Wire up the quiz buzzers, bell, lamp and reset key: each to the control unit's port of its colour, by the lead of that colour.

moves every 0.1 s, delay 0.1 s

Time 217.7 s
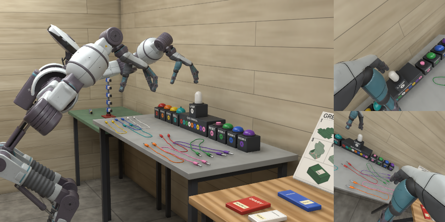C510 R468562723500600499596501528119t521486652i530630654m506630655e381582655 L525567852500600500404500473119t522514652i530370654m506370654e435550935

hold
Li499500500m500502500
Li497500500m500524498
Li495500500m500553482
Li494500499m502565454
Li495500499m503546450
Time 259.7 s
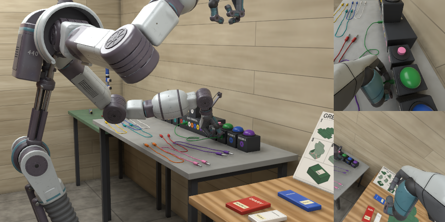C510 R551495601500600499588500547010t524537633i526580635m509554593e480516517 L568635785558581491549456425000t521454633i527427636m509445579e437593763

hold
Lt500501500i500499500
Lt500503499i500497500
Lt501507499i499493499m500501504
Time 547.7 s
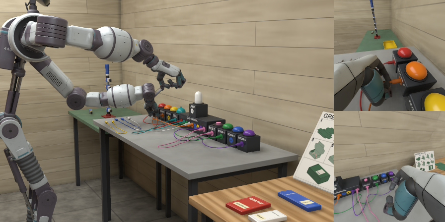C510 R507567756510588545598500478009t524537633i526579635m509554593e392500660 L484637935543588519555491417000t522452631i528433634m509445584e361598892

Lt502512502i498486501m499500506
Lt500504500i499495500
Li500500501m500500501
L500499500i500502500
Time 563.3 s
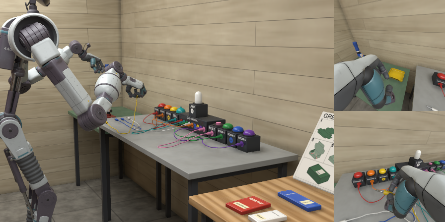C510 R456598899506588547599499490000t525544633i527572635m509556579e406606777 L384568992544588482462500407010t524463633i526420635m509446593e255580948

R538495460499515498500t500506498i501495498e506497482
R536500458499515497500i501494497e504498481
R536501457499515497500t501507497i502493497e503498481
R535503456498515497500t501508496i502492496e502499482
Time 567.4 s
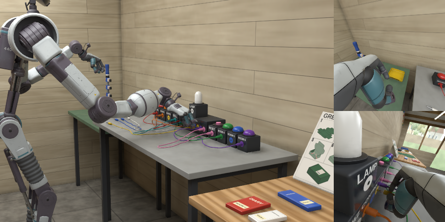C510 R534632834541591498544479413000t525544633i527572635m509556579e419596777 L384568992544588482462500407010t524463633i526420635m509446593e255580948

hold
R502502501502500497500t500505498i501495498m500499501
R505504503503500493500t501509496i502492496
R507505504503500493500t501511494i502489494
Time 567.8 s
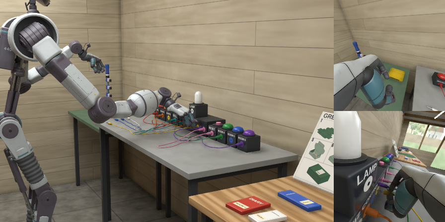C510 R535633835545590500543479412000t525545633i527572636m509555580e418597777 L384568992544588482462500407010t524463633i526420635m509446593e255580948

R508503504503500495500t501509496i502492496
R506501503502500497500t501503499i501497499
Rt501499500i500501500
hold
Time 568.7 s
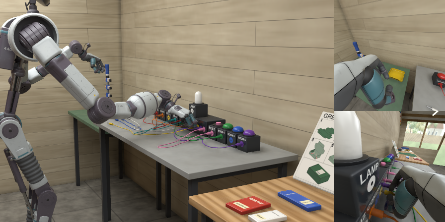C510 R537634836549587503542479412003t525542633i527575636m509555580e418597777 L384568992544588482462500407010t524463633i526420635m509446593e255580948

Ri500502500m500500507
R500500499m500500507
R496501496m500500506
R492502493
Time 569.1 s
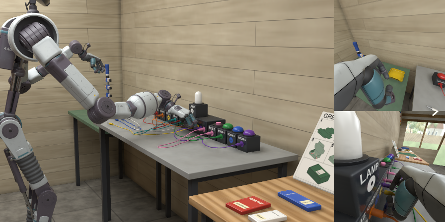C510 R537634836549587503542479412010t524537633i526579635m509554589e418597777 L384568992544588482462500407010t524463633i526420635m509446593e255580948

R489503491
R490502493m500500501
R494501496e498502492
R498501498
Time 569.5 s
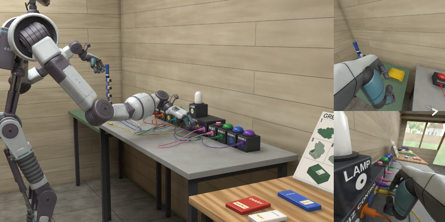C510 R533634833549587503542479412010t524537633i526579635m509555592e415599773 L384568992544588482462500407010t524463633i526420635m509446593e255580948

hold
Rt500501500i500499500
Rt499505500i500495500
hold
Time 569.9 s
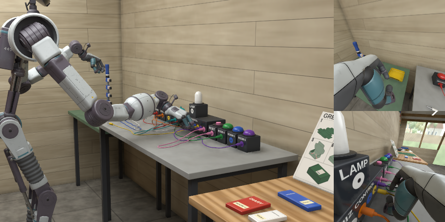C510 R533635833549587503542479412009t524537633i526579635m509555593e415599772 L384568992544588482462500407010t524463633i526420635m509446593e255580948

Rt500504500i501495500
Ri501495500
Rt500502500i500495500
Rt500503500i500495500
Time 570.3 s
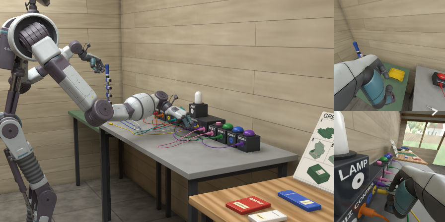C510 R533635832549587503542479412001t524542633i527573635m509555593e415599772 L384568992544588482462500407010t524463633i526420635m509446593e255580948

Rt500504500i500495500
Rt501504500i501495500
R500500500t501504500i501495500
R501500500t500504500i501495499
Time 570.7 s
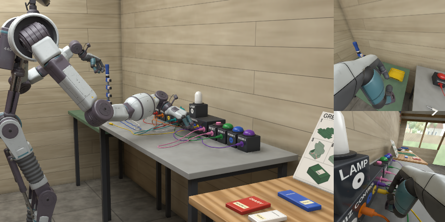C510 R533635833549587503542479412000t524545633i527567636m509555593e415599772 L383568992544588482462500407010t524463633i526420635m509446593e255580948

R504500502t500505499
R508500505t501505497i501495497
R511500506t502513492i502487491m500500497
R513500507t505522487i505479485m500499496
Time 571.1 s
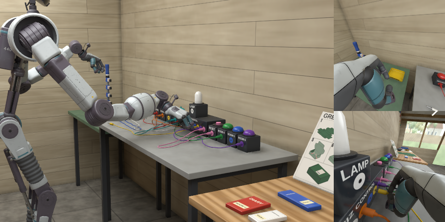C510 R534635833549587502542479411000t522547633i528565636m509555592e416599774 L383568992544588482462500407010t524463633i526420635m509446593e255580948

R514500508t506524486i504477483m500500496
R513501508m500500496
R510501506m500500496
Rm500500496
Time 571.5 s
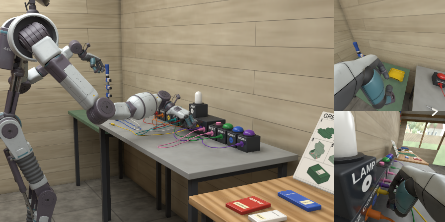C510 R537634834549587502541479411000t521550631i528563634m509554587e418597776 L383567991544588482462500407010t524463633i526420635m509446593e255580948

Rm500500496
Rm500500496
hold
Rm500501497
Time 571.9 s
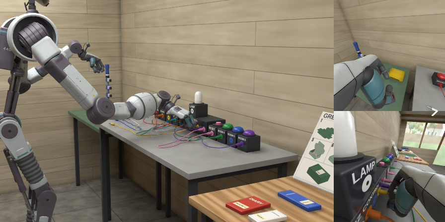C510 R537634834550587502541479412000t521550631i528563634m509554582e418597776 L383567991544588482462500407010t524463633i526420635m509446593e255580948

R508501505
R504501503
R499501500
R498501500m500500499
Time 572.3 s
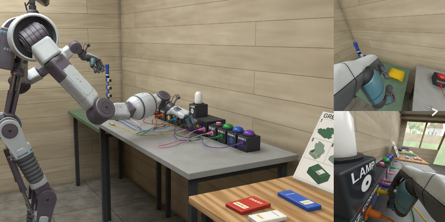C510 R537634834550587503542479412000t521550631i528563634m509555579e417598776 L383567992544588482462500407010t524463633i526420635m509446593e255580948

Ri505479485
Rt506513492i503488491m500500503
Rt504498499i500504498m500498508
Rt503487502i498516502m500500510
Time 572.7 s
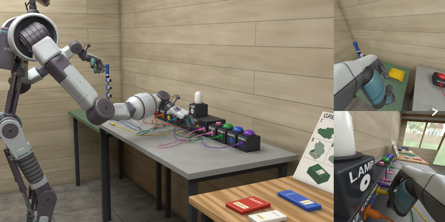C510 R536635834549587503542479412000t521550630i528563633m509554583e417598775 L383568992544588482462500407010t524463633i526420635m509446593e255580948

Rt503485503i498518502m499500509
Rt503487503i497516502m499500507
Rt501495501i498510501
Rt501500500i498507501
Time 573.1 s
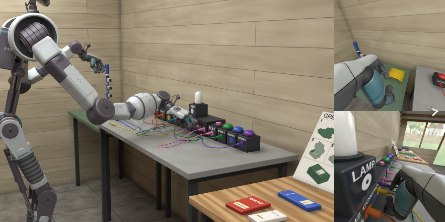C510 R536635835549587503542479412011t524535634i526580634m508554592e417598776 L383568992544588482462500407010t524463633i526420635m509446593e255580948

R500499499t500502500
R498493499i499504502
R494486498
R489482497501500500500i500500501e499501489
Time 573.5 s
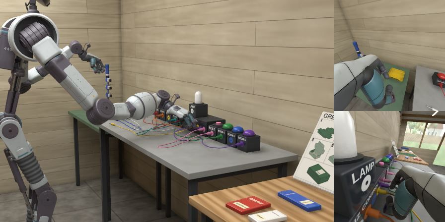C510 R535633834549587502542479412012t525537634i525585636m508554593e417598775 L384568992544588482462500407010t524463633i526420635m509446593e255580948

R485482495502500501500i501496500
R480480491502500501500i501495499
R477481489503500502500
R480484490503500502500
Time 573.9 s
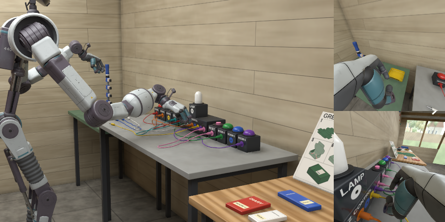C510 R528625832548588505542482411010t525537634i526581636m508554593e415600770 L384568992544588482462500407010t524463633i526420635m509446593e255580948

R486488493
R492494496501501501500
hold
hold
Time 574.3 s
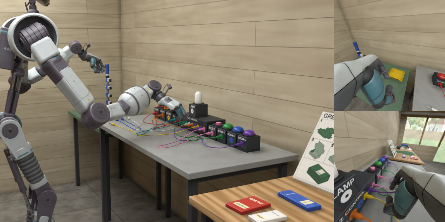C510 R523621829547588507542485410010t525537634i526580635m508554593e412602765 L383568992544588482462500407010t524463633i526420635m509446593e255580948

hold
R492499508500496500500e499501495 L496500507
R482498517501491500500 L492500514
R471497526501486500500 L488500521
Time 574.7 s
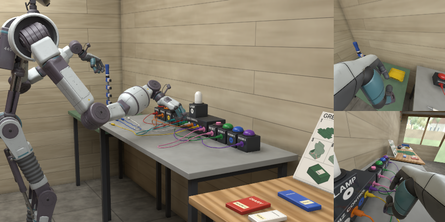C510 R519621833546588510547486413010t525537634i526580635m508554593e411603763 L382568995543588482462500407010t524463633i526420635m509446593e254580948

R465495533501483500500e488508490 L487499524
R462495536502482501500e489507490 L489500522
R462496537502482501500e490506491 L492500516
R462496537502481501500e490505493 L496500508
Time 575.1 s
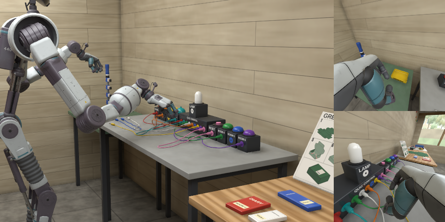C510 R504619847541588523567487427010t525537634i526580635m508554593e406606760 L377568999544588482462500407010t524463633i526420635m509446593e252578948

R462496537502481502500e491504494
R462495537502481502500e493504496
R461496537502481502500e495503497
R461496538501481502500e496503498
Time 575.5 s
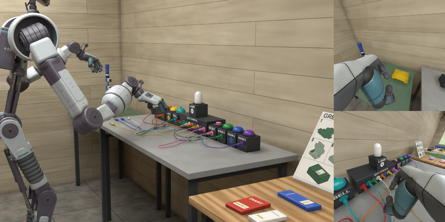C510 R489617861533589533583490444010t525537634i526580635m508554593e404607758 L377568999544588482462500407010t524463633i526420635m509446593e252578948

R463495538501481501500e498501501
R462496539502481502500e498501502
R462496538502481502500e499501504
R462495538501481502500e501500506
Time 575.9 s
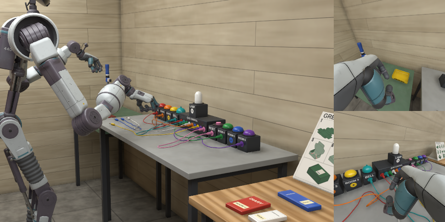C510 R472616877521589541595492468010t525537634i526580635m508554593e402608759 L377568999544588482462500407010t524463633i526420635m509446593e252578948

R462495538501480502500e502500508
R463495539501480502500e503499510
R462497539501481502500e504499512
R462497540501481502500e505498514
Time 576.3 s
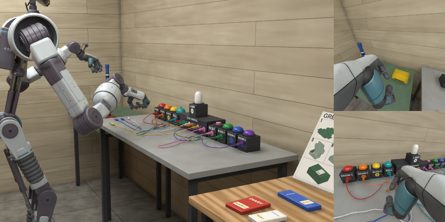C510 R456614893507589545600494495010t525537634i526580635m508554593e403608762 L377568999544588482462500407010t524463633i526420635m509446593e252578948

R462500539501481503500e504498516
R463503539501481503500e504497517
R463506539501481502500e504497518
R464509538500482502500e504497519
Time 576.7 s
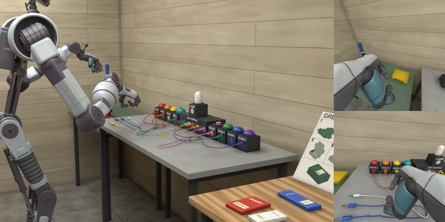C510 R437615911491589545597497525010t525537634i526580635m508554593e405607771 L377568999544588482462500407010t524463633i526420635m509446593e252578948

R466511536500483502500
R473510530500486502500
R482508520501490502500
R490504511501494501500 L500500500
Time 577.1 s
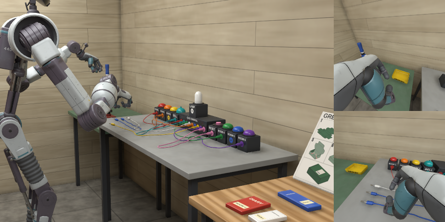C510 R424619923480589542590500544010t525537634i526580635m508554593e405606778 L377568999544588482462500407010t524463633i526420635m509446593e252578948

hold
R501500500
hold
hold
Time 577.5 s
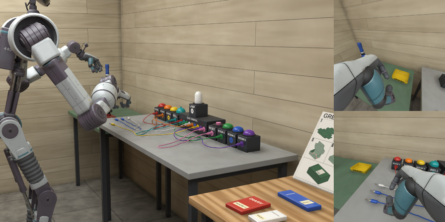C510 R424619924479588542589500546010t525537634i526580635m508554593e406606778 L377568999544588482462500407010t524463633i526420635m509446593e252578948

hold
R495505509501501498500
R489510518502501495500
R482518528504501492500e482509517
R480524532505501491500e478510518
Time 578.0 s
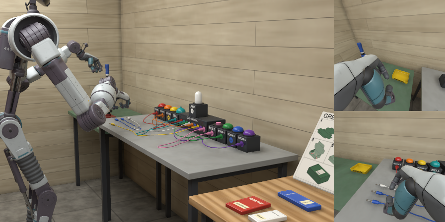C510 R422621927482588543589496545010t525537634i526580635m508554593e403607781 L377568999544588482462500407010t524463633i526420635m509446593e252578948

R485534525504501493500e478511512
R492538514502501495500e481509505
R497535504e486507499
R499525501e491504497
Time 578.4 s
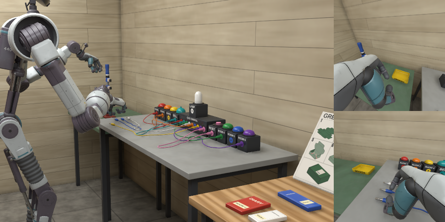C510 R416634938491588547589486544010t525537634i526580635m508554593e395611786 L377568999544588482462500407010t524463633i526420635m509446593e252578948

R500519499e494503497
R500516500e496503498
R500509500e498502498
R500505500t499499500
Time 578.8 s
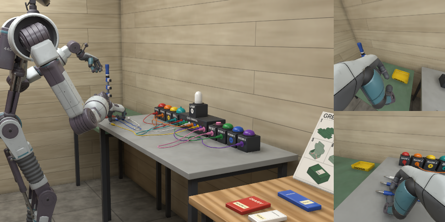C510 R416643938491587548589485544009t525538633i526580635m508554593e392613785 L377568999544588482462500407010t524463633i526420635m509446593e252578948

Rt499499501i500496500
Rt499501501
Rt499502501
Rt499499500i500499499m500500499
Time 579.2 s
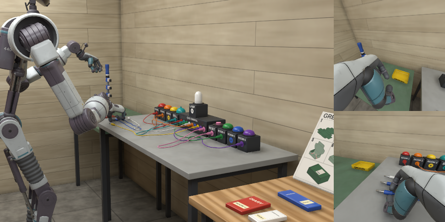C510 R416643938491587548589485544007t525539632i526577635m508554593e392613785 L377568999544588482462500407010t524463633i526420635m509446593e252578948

Rt499502499i501496498m500500497
Rt499505498i501493497m501499496
Rt499507498i501492497m501500496
Rt500507499i501494498m500500496
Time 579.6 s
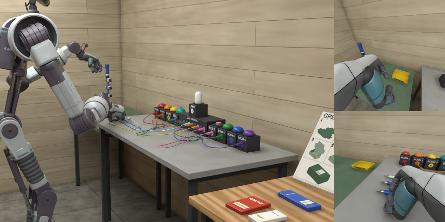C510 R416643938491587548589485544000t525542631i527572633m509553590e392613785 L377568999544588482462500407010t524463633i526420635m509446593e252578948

R500503499500500501500t498499503i499505503m500500503
R497503498499500504500t498498503i499506503m500500503
R494503496497500507500i499506503
R491503494495500509500t497495503m500501502
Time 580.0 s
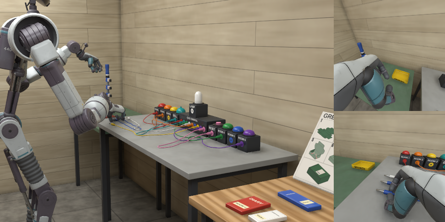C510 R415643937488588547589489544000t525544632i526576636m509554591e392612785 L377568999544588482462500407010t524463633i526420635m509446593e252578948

R490503493495500509500t497494503i500500499
R491504494496500508500i500498499
R494504496497500506500t498495502
Rt498494503
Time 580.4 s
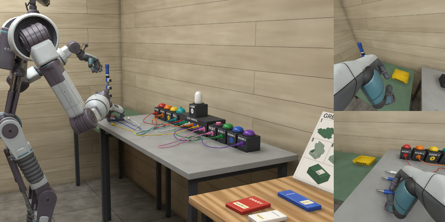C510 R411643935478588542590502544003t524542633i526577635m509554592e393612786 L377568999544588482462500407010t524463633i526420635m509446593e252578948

Rt499502501i500497500
Rt500504500i501495500
Rt500504500
Rt500499500i500500499
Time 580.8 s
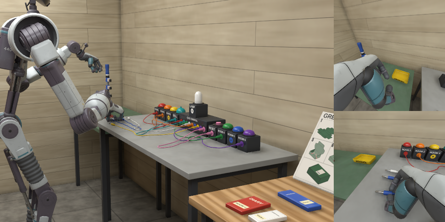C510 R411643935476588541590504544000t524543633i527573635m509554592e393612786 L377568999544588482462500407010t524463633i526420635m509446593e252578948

Rt500502498i500498498m500500499
Rt501505497i501494497m500499496
Rt500508497i501492497
Rm500500496
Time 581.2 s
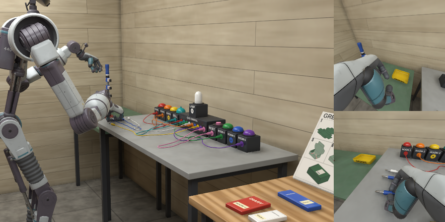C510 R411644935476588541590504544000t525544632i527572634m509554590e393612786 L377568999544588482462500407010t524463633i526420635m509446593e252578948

R499499500m500500496
R500494500m500500496e505497500
R500485500i501494498m500500496
R500476500500500499500t501504498i501497499m500500496
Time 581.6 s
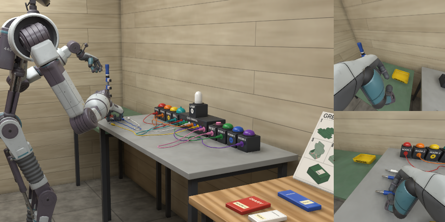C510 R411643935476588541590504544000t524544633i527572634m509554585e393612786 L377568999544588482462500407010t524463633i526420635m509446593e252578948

R499470500t501503499m500500496
R500464500501500498500i500497499m500501497
R500464500m500501498e510494505
R500470500500500499500m500502498
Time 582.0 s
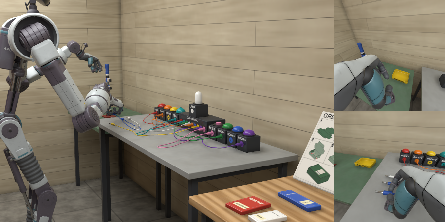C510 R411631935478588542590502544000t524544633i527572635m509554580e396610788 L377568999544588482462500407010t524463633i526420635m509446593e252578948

R500480500500499499500m500501499
R500490500
R500498500500500500500
hold
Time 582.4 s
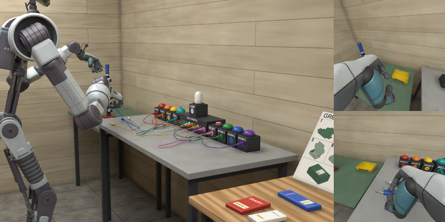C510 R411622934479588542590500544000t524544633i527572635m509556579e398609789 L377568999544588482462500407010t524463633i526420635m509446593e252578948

hold
hold
R504495490500502500500
R509489479500504500500
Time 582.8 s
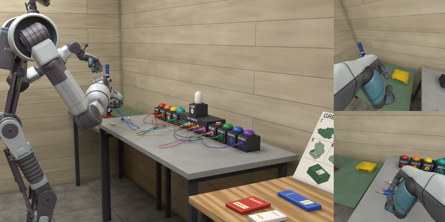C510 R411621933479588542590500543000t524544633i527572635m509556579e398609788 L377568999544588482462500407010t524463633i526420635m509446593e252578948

R514482467500507500500e505501478
R517478460500508500500t501505498i501496498e507500474
R519475456500509500500t501506498i501495498e506499472
R519476455499509500500t501507497i501494497e505499472
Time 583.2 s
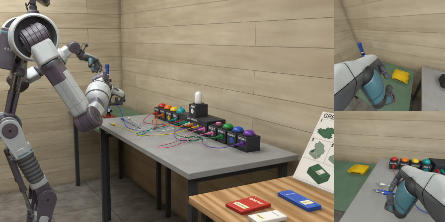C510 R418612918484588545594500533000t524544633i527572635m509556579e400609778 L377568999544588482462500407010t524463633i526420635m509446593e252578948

R519476455499510500500t501507497i501493497e505498473
R520479454499510500500t501508497e504498473
R522481454499511500500t501509496i502492497e503498474
R524484454499513500500e502498474
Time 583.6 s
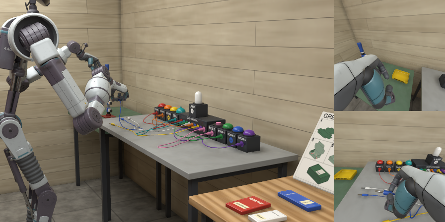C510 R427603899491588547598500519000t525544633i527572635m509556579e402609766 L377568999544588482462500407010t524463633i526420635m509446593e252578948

R526486454499514500500e501498474
R527489453499515500500e500498474
R528494454499516499500e498499475
R530497454499517499500e498499476
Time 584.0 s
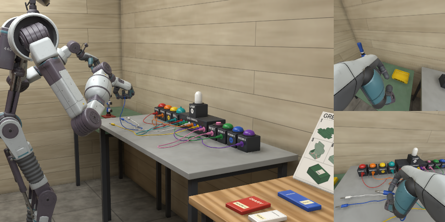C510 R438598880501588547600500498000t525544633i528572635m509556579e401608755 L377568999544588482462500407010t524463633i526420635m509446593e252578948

R531499455499517499500e497499478
R532501456499518499500e496499479
R533503457499519499500e496498482
R534505458499519499500e496498485
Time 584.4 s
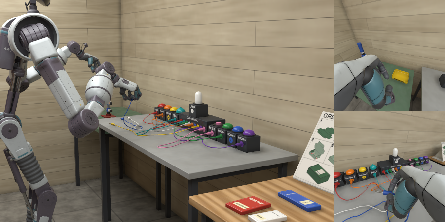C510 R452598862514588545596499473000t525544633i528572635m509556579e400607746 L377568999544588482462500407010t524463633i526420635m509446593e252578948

R535508461498520499500e498499490
R537509464498520500500e499499496
R538511469498520500500e501500502
R539513473497520500500e503500507
